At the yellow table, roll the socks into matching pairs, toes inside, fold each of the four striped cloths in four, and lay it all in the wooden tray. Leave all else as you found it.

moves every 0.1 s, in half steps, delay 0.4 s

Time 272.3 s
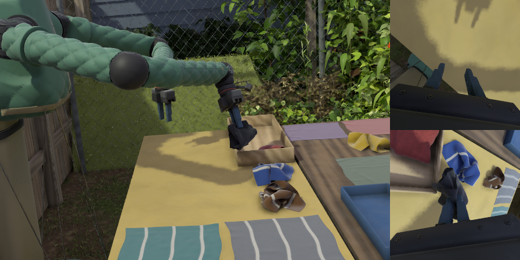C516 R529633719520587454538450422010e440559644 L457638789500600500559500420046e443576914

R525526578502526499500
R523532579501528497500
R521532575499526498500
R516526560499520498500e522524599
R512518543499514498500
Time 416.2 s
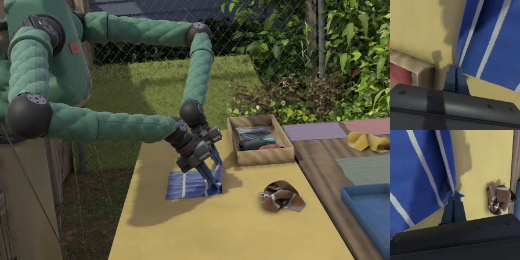C516 R500661661552585497585448495002e383574582 L507665716540592498408540506003e495556829

R494510500501500529500 L492504502501500516500e498510494
R496506501500500525500 L496502501500500515500e498510494
R496504501500500519500 L497500503501500510500
hold
hold
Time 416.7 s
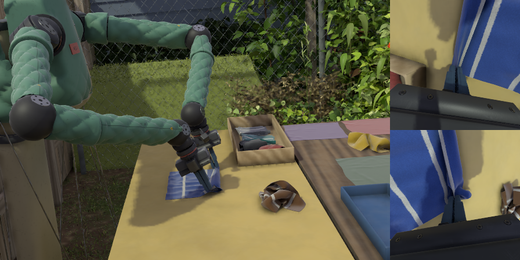C516 R496667661541591498591459494002e385575583 L505668716532595499405532506003e495558830

R496498501500500500500
L499496503
hold
hold
R502498499499500504500 L503498501499500504500
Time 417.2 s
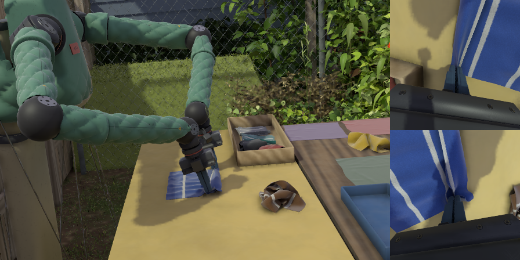C516 R496668661528596498596472495002e389576584 L504668716524597499403524506003e495559830

R506500500499500511500 L507496502501500508500
R513502500500500519500 L513496502500498515500
R519502500502500525500 L517498501502500518500
R523500501502500525500 L521498502502500520500
R525500500502500518500 L523498501501500516500
R525500500500500515500 L525500500500500515500
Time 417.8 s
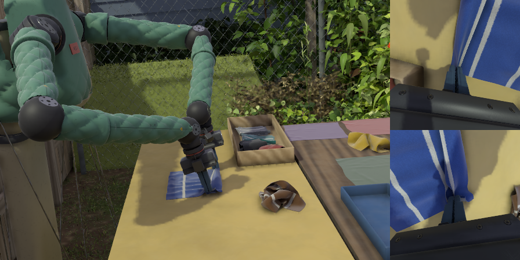C516 R497668661525597499597475495002e390577585 L505668716522598499403522506003e495559830

R527500500500500513500 L525500500500500513500
R523498499499500511500 L521500502501500510500
R518498498 L518500503502500506500e498510480
R510498499499500503500 L509498501501500504500
hold
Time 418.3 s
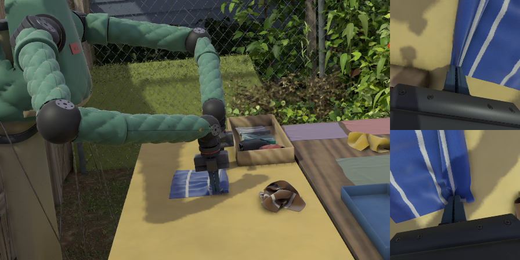C516 R502669661507600500600493494002e400581590 L510669715507600500400507506003e494562831

hold
R498492501498500492500 L497492503500500494500
R498486501497500484500 L499486503498500488500
R496478501498500475500 L498480501498500482500
R496472501499500471500 L497478503499500477500
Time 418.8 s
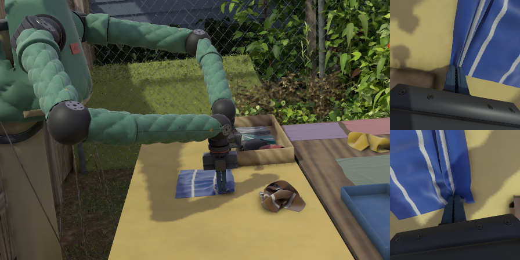C516 R507669661500600500600500495002e405582592 L515669715500600501400500506003e494563830

R498468501499500469500 L497476503498500475500
R504466501497500470500 L503474501498500475500
R512464498497500470500 L515474500498500475500e503478482
R522468497497500471500 L522480497499500477500
R530478495498500475500 L528484495498500482500
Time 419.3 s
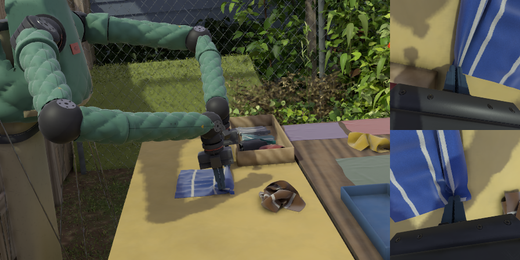C516 R507666661516599499599484495002e399580589 L515666715512599500401512506003e495559830

R532490494499500484500 L526492496499500490500
R527496493499500490500e514506506 L524496497500500494500
R518496496 L516498499
R510494499
L501496502
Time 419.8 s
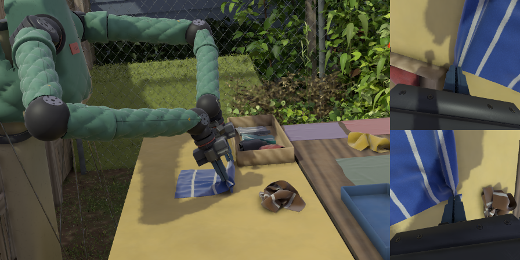C516 R512659660540592498592460495002e393577586 L519661714532595498405532506003e496553829

hold
hold
hold
hold
R492500502499500496500 L497500503
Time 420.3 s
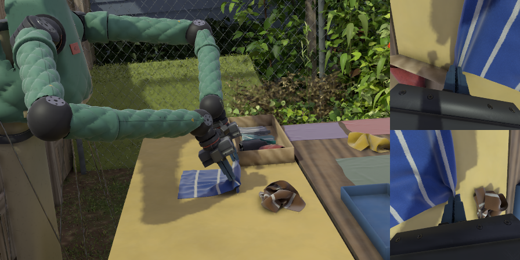C516 R516658659544590498590456495002e394577586 L523661713534594498406534506003e496553828

R484504503500500494500 L497504503
R480508502499500492500 L494508502501500502500
R484512503 L496510501501500504500
R490520503499500504500 L499512503501500510500
R497522503501500516500 L503514503501500516500
R501520502501500523500 L507514502500500519500e496524487
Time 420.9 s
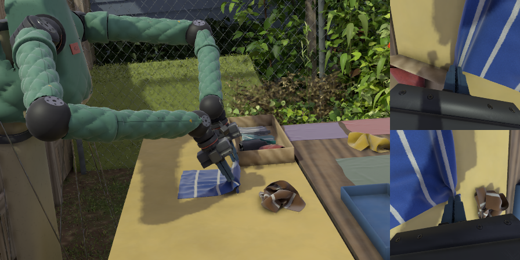C516 R516659659545589497589455495002e393577586 L523661713534594498406534506003e496553828

R503518501502500525500 L506512500500500519500e496520487
R504514501502500527500 L506508500501500516500
R508510498501502529500 L504506501502498514500
R510506499501500529500 L505504503500498515500
R513504500500500527500 L505504503500500515500
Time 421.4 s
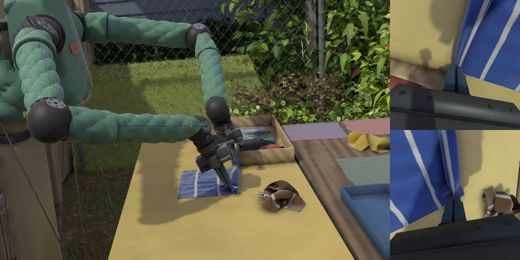C516 R513665659539592498592461495002e395579587 L524666713524597499403524506003e495557827

R513502502501500523500 L505502503502500512500
R511498501501500516500 L503502503501500508500
L501498504501500504500
hold
L496494501500500500500
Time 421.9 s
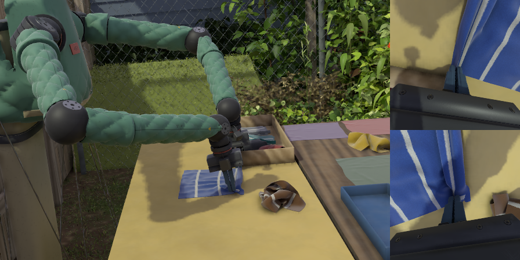C516 R516668659515599500599485494002e405582592 L526668713510600500401510506003e494561826

R498496501498500501500
hold
hold
hold
hold
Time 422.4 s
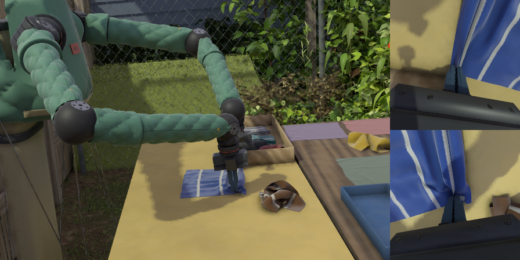C516 R517669659508600500600492494002e408583594 L526669713505600500400505506003e494562826

R499498503501500502500 L498498501501500502500
R501502502501500510500 L498502501501500508500
R501504504500500513500 L499504503501500510500
R501502504499500509500 L499504503
hold
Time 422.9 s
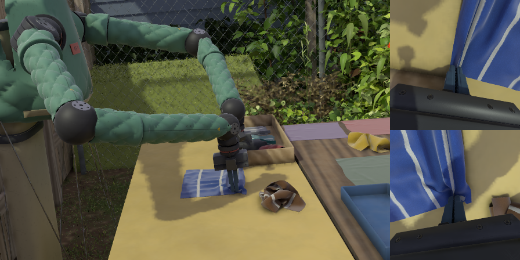C516 R518669659507600500600493494002e409583594 L526669713505600500400505506003e494562826

hold
hold
R498500501500500500540 L499498503500500500540
R500500500500500500540 L501498502500500500540
R504500501500500500540 L503498501500500500540
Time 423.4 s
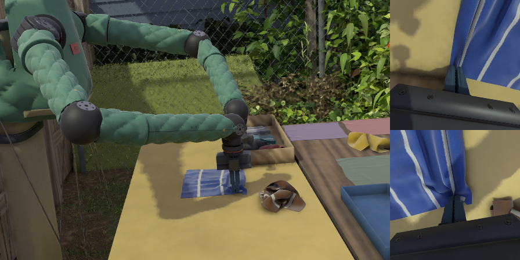C516 R518669659500600500600500494002e412584596 L526670713500600501400500506003e494564825

R509498501500500500534 L504498501500500500524
R511496501 L509498501
R509496501 L509498501
L505498503
R503498501 L501498502
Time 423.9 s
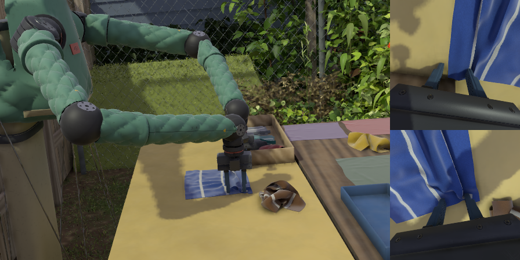C516 R519670659500600500600500494041e412584596 L527670713500600501400500506048e494564825

hold
hold
hold
R499484503500500500492 L499484503499500498492
R497470503500498500500 L496470501497498499500
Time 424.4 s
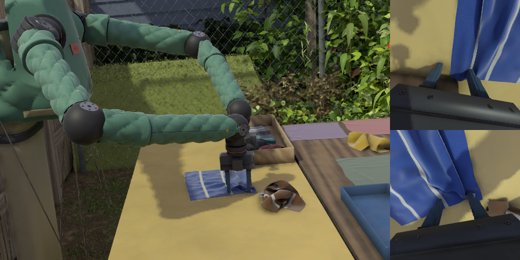C516 R521670659500600500600500494054e414585597 L529670713500600501400500506054e493565824

R494460502500496500500 L492460501
R492458502500494500500 L484458503498496501500
R488460502500492500500 L470460503500494500500
R483470499500490500500 L457470503500492500500e502488499
R479482498500488500500 L448482502500492500500
R479490498498488501500 L448490502500494500500
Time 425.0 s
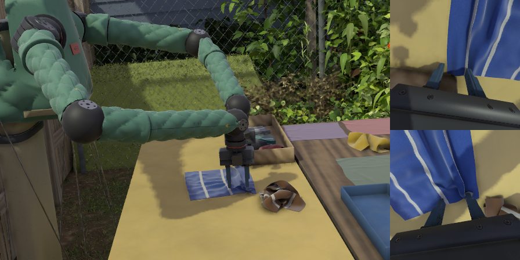C516 R521664659500600500600500496046e413583596 L528665713500600500400500505046e494562826

R479498500498488501500 L448498502500496500500
R482504502500490500500 L451502503500496500500
R484506501500492500500 L459506505500496500500
R488504502 L470506503500496500500e498508488
R492502502500498500500 L482504504e498508488
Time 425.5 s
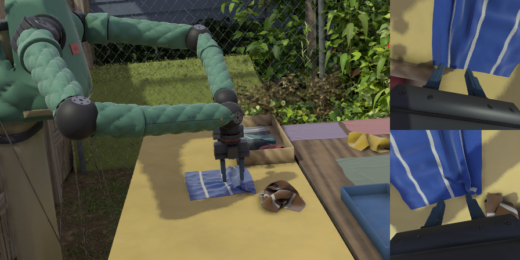C516 R516659658500600500600500506046e410580593 L516660713501600500400500499046e495558829

hold
hold
hold
R513496506500500500503 L511496503500500500512
R526496509 L523498501
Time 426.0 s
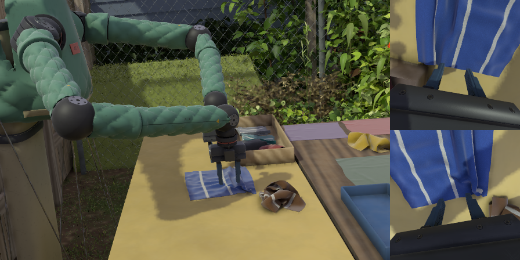C516 R513661658500600500599500511046e408579592 L509661713501600500400501496046e495558830

R537498511500502500500 L532500502
R542500512500504500500 L534502502
R535502512499504498500 L530504503
R524504509499504498500 L521508502501500502500
R514514506 L513516502
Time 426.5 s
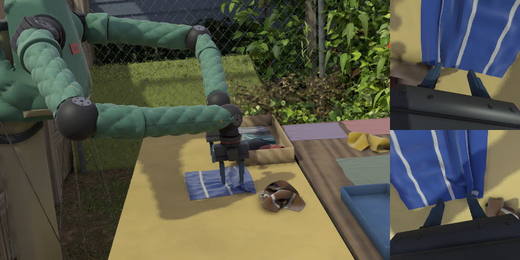C516 R517661659500600500599500511049e410580594 L512662713500600500400500496058e495559830

R510526505 L506526500e493526479
R505530503 L503528501e494522481
R501524502 L503520501
R499512503 L501510502
hold
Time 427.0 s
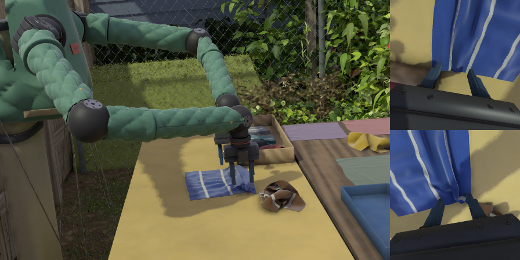C516 R525664661500600500600500508049e416584598 L519665713499600500400499496058e494562829

R499494503500500500497 L497498503
R499496503500500500496
hold
R498496501500500500503
R498496501
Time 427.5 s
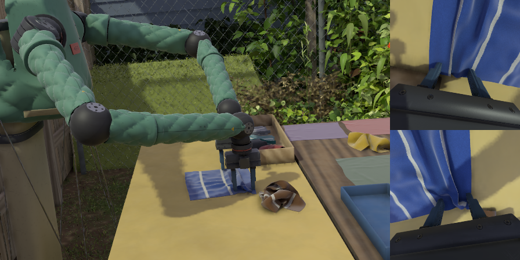C516 R525669661500600500600500508049e417586600 L519669713499600500400499496058e494564827

hold
hold
hold
hold
R499498503 L499498503
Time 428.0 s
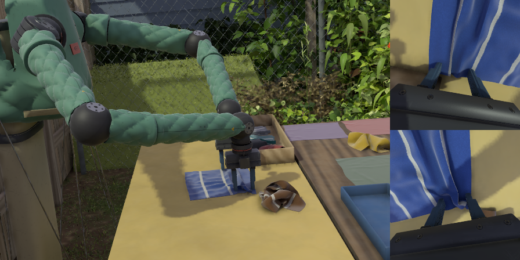C516 R525669661500600500600500508046e417586600 L519669713499600500400499496058e494564827

R499500503 L498500501
R498502501 L496502501
R498500501
L499498503
hold
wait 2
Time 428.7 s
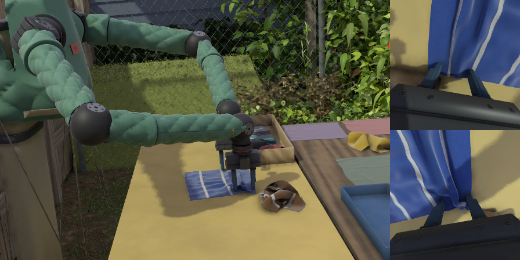C516 R526670661500600500600500508048e417586600 L519670713499600500400499496058e494564827

R499498503
L499498503
R498500501 L499500503
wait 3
R497500503500500500540 L497500503500500500540
R494500502500500500540 L496500501500500500540
R492500501500500500540 L496500501500500500540
R487498500500500500535 L494500502498500501521
